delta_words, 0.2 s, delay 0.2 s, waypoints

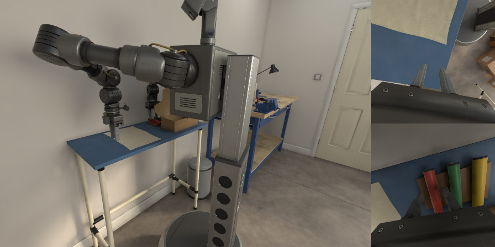R -236 378 1287, 0 100 0, 67 0 74, 49. L -341 346 804, 0 100 0, 73 0 -68, 32. Base. Camera 431, 1 31 95, 100 -3 0

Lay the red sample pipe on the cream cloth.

R down 28 tipnear 1 ccw 1 L right 0 B500500499
